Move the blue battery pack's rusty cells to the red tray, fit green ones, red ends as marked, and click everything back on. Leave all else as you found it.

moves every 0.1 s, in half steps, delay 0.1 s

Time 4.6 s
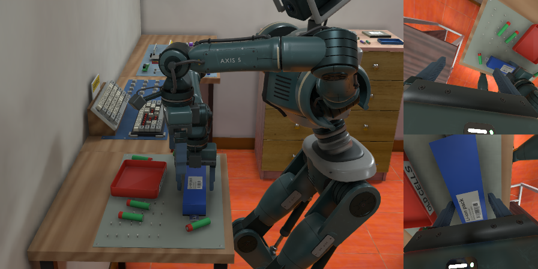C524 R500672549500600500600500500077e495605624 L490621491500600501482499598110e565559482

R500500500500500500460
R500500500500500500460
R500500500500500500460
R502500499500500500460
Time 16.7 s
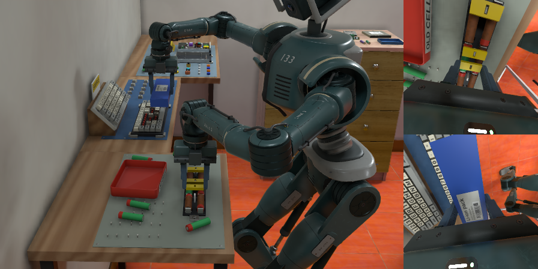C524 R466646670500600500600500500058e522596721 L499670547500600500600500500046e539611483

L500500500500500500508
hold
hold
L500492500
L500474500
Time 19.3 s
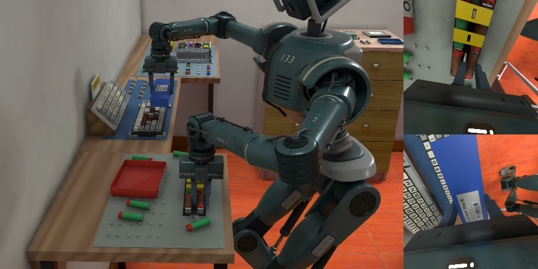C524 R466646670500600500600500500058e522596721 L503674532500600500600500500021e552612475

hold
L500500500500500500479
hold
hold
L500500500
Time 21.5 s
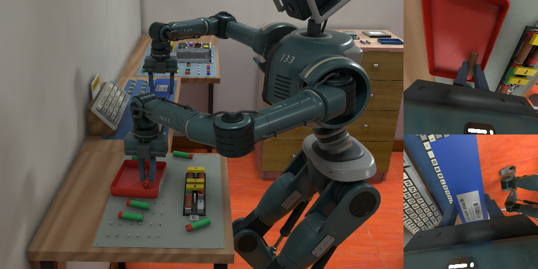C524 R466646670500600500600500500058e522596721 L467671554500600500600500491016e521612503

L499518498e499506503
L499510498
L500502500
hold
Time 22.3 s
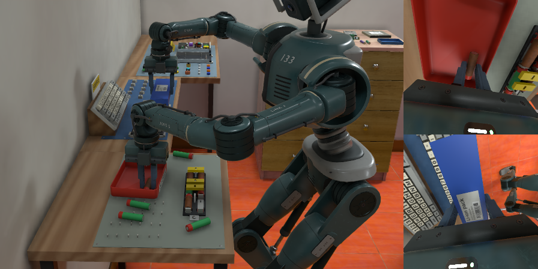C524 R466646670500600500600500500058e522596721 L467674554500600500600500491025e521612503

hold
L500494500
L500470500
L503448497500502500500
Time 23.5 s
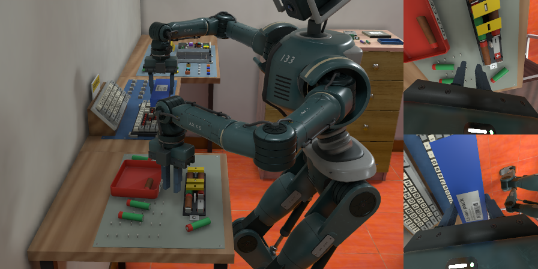C524 R466646670500600500600500500058e522596721 L488663527500600500581500441022e545607478

L562506424501544497500
L556506430499540498500
L543508445500532500500
L532506461500522500500
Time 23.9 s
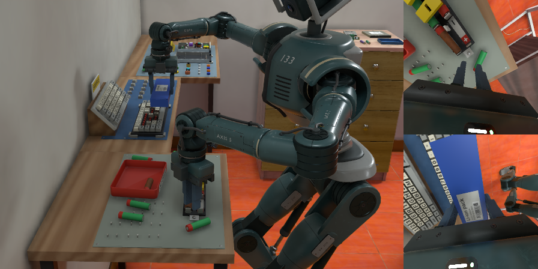C524 R466646670500600500600500500058e522596721 L500665512500600500561500420022e562606470

L517502480499512498500
L506500494
hold
hold
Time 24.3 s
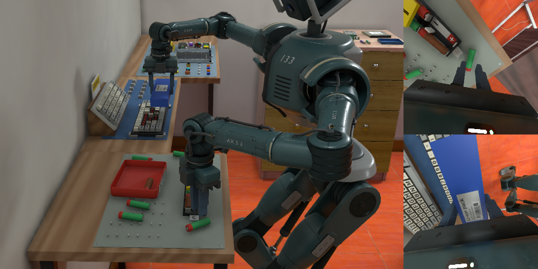C524 R466646670500600500600500500058e522596721 L502665510500600500556500417022e565606469

L493512498500498500500
L488524495
L491532497
L496534499
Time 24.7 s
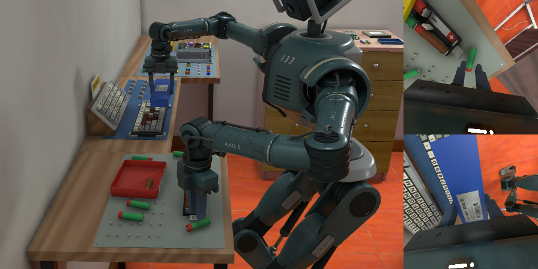C524 R466646670500600500600500500058e522596721 L501668509501600500557500418022e564606470

L500530500
L500524500
L500516500
L500510500
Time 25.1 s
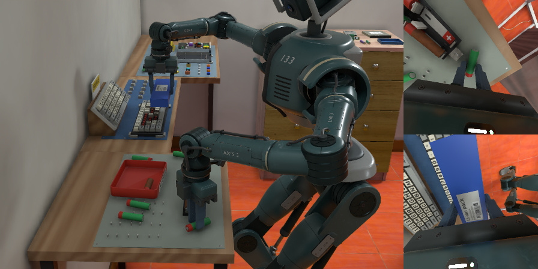C524 R466646670500600500600500500058e522596721 L501675509500600500557500418022e564609470

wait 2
L500500500
hold
L500500500500500500478
hold
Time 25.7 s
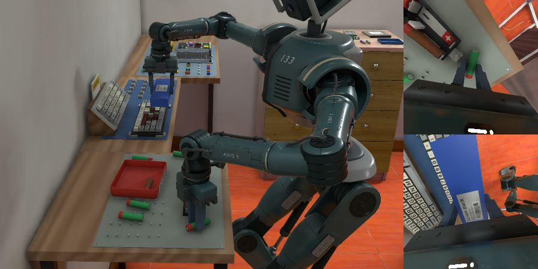C524 R466646670500600500600500500058e522596721 L501675509500600500557500418018e564609470

hold
hold
L500498500
L500486500
L500472500
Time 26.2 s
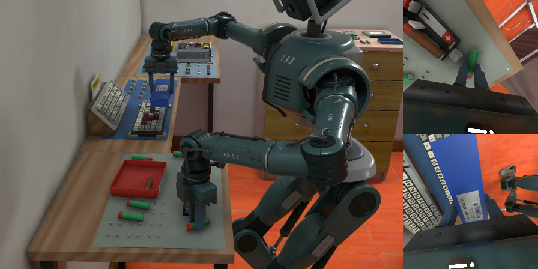C524 R466646670500600500600500500058e522596721 L501675509500600500557500418016e564609470

L500460500
L501456502500496500500
L503458516500472500500e497480499
L504466534500446500500
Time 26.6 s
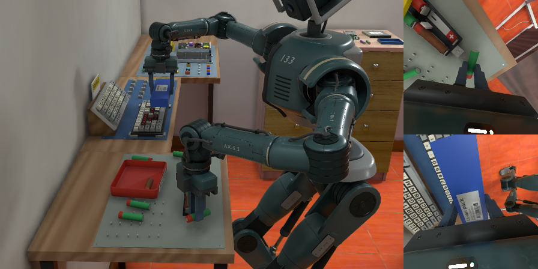C524 R466646670500600500600500500058e522596721 L501666509500600500560500420016e564606470

L507480555500428500500
L506496567499420503500
L507506569499420503500
L508510560500428500500
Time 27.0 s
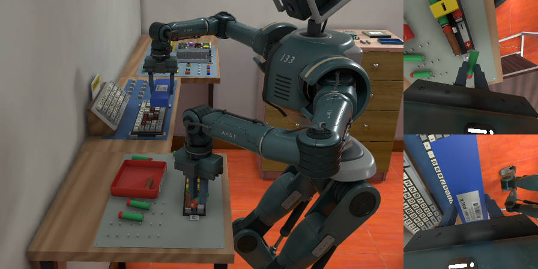C524 R466646670500600500600500500058e522596721 L502663520500600500589500455016e559605471

L507510548502442499500
L504508534501458502500
L502506518501476502500
hold
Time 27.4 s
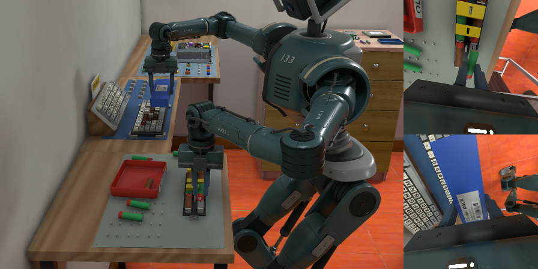C524 R466646670500600500600500500058e522596721 L503665531500600500600500499016e553608474

hold
hold
L500514500
L500528500
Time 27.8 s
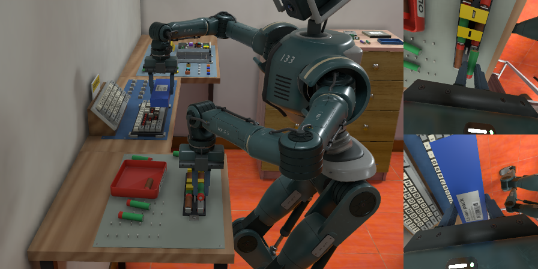C524 R466646670500600500600500500058e522596721 L503665531499600500600501500016e553608474

L500532500
L500528500
L500526500
L500526500e498500501
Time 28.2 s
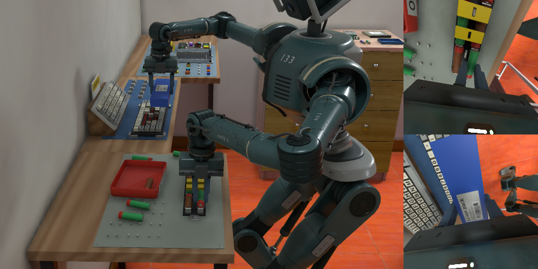C524 R466646670500600500600500500058e522596721 L503671531500600500600500500016e553610475

L502532499e497504503
L502530499
L502518499
L502508499
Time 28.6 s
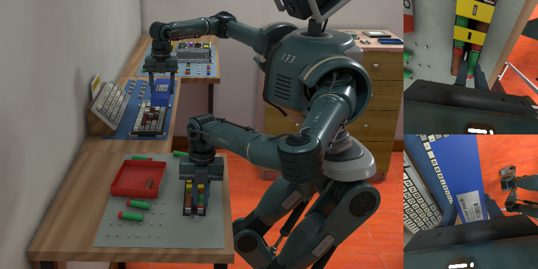C524 R467645670499600500600501500058e522596721 L503674531498600501600502500016e553610475

L502506499
hold
hold
hold
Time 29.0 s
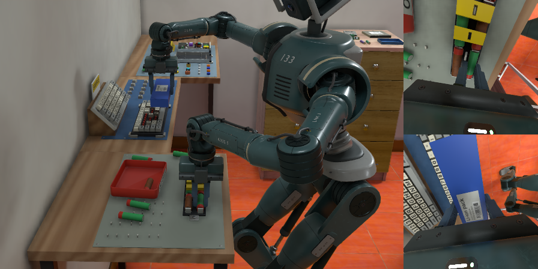C524 R466646670500600500600500500058e522596721 L503674531499600501600501500016e553611475

L500500500500500500500
hold
hold
hold
L500500500500500500510
L500500500500500500505
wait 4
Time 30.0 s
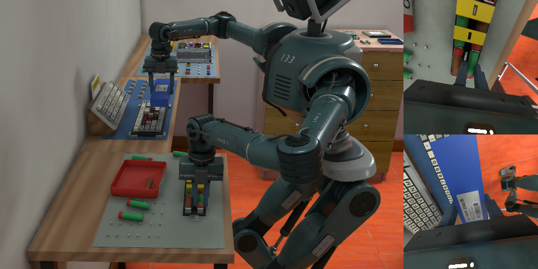C524 R466646670500600500600500500058e522596721 L503674531499600501600501500021e553611475

L500498500
L500478500499500498500
L500454500
L488452502
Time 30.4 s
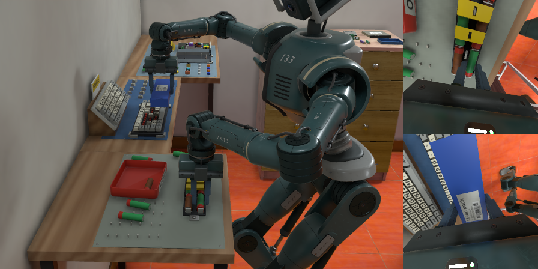C524 R466646670500600500600500500058e522596721 L503669531500600500600500500021e552609475

L473468502
L463488503
L465504503
L477518501
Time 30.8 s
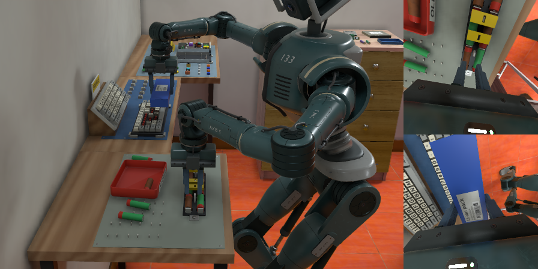C524 R466646670500600500600500500058e522596721 L497665532500600500600500500021e548608477

L492530500
L500532500
L500530500
L500524500
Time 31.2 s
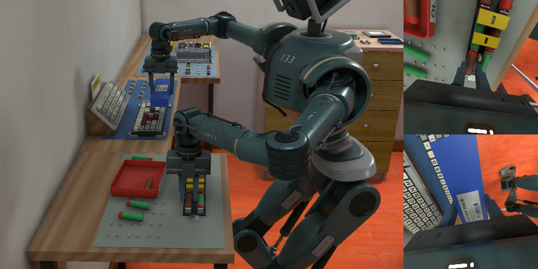C524 R466646670500600500600500500058e522596721 L496671532500600500600500500021e547611478

L500516500
hold
hold
hold
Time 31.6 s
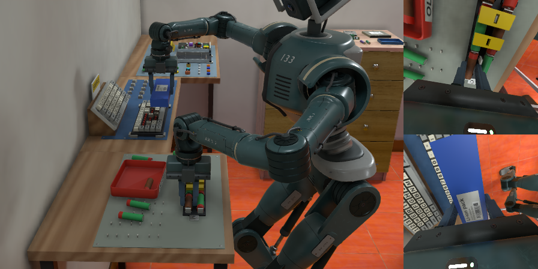C524 R466646670500600500600500500058e522596721 L496674532500600500600500500021e547612478

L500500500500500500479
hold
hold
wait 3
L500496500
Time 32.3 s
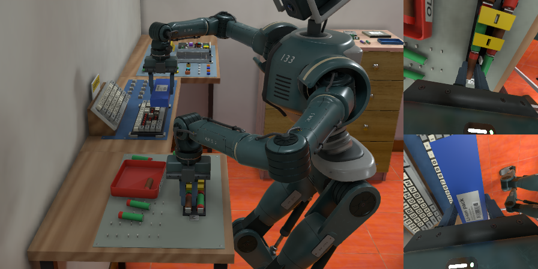C524 R466646670500600500600500500058e522596721 L495674532500600500600500500016e547612478

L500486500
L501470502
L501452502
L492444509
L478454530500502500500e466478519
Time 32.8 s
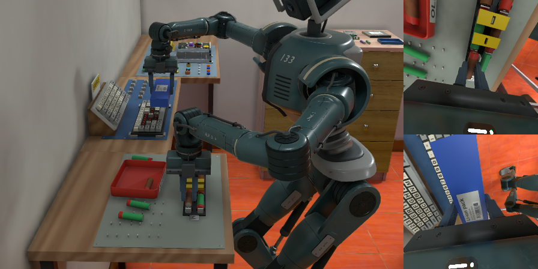C524 R466646670500600500600500500058e522596721 L495667532500600500600500500017e547609478

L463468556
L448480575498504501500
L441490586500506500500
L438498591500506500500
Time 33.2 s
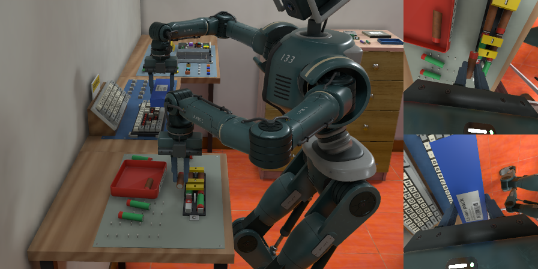C524 R466646670500600500600500500058e522596721 L487660545500600500600500497016e532607489

L438504591501506502500
L438508589501506502500e437502587
L444516582501506502500e447498584
L455524564e463506568
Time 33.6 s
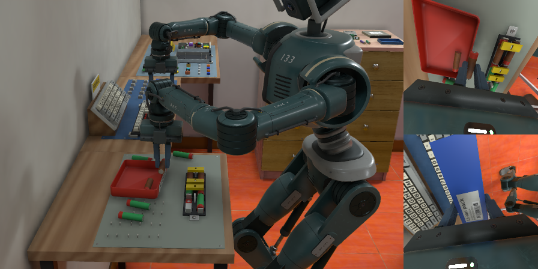C524 R466646670500600500600500500058e522596721 L473662564501600500600499493016e518607507

L469532543501502502500
L485538519
L495540504
L500536500
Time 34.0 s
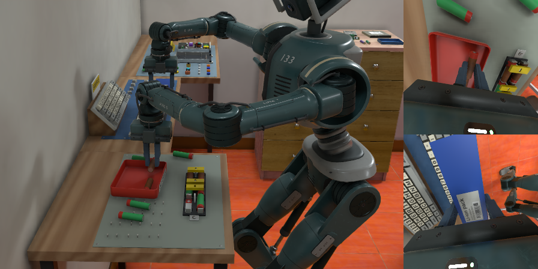C524 R466646670500600500600500500058e522596721 L468669572500600500600500492016e515611514

L502526499
L500516500
L499510498
L500504500
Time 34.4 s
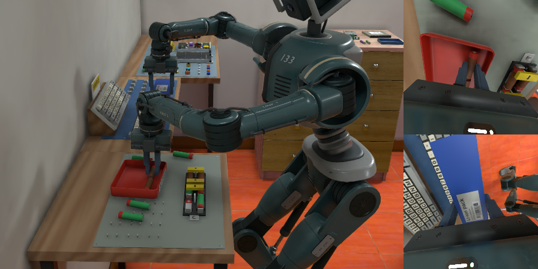C524 R466646670500600500600500500058e522596721 L468674572500600500600500492016e515613514

hold
hold
L500500500500500500500
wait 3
L500500500500500500510
L500500500500500500506
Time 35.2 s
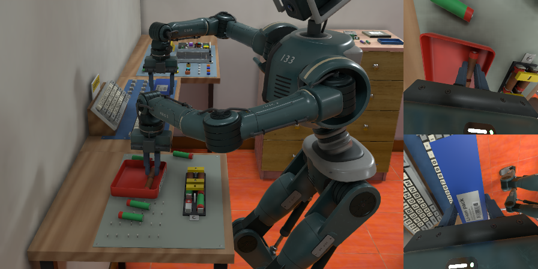C524 R466646670500600500600500500058e522596721 L468674572500600501600500492016e516613514

hold
hold
L500494500
L500470500
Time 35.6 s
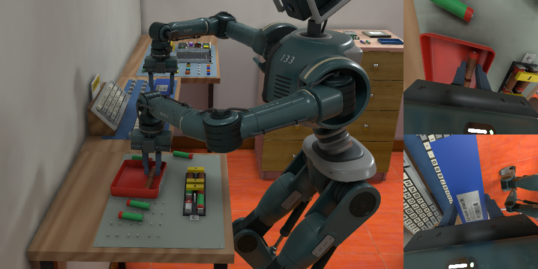C524 R466646670500600500600500500058e522596721 L468674572500600501600500492022e516613514

L500450494498496501500
L497452470500474500500
L492466440500452500500
L488480414500436500500
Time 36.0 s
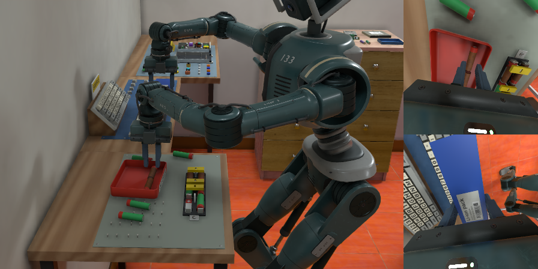C524 R466646670500600500600500500058e522596721 L468666569499600500600501499022e516610512

L486492402500428500500
L485498398500424500500e532492448
L484502396500424500500
L484504396500424500500
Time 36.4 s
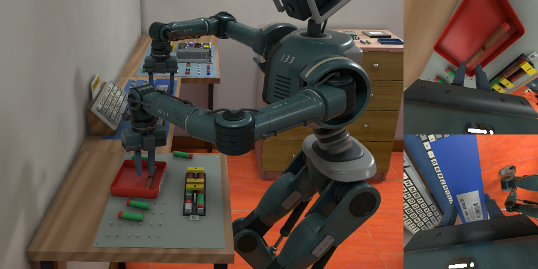C524 R466646670500600500600500500058e522596721 L464663547500600500584500555022e524608498

L485506398500426500500
L487508406500430500500
L488508416500438500500
L490506434499452503500
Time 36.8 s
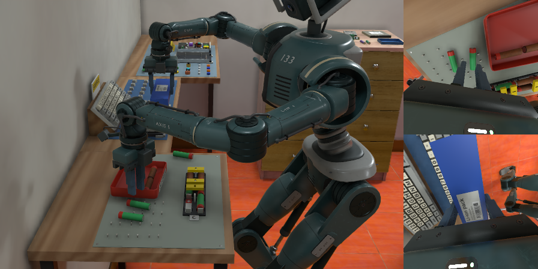C524 R466646670500600500600500500058e522596721 L461664525500600500544499590022e529609492

L492504454499466503500
L497502476500482500500
hold
hold
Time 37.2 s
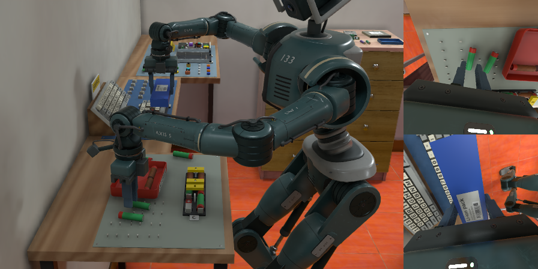C524 R466646670500600500600500500058e522596721 L460665517500600500523500597022e530610491

L501502502498502501504
L501510502500500500500
L501522502500496500500
L501528502
